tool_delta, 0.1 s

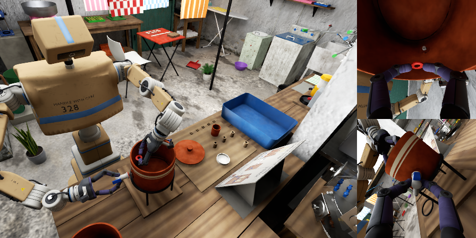R -192 728 440, 91 -7 41, 27 84 -47, 14, tips 0 -15 145, 0 15 146. L -107 653 498, -50 86 -7, 14 0 -99, 20, tips 0 20 130, 0 -17 130. Base. Camera 907, 6 65 76, 100 -9 0

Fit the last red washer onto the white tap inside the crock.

R500500500500500500486t500527485i500464479 L500501499500500500485t500498499i500503499
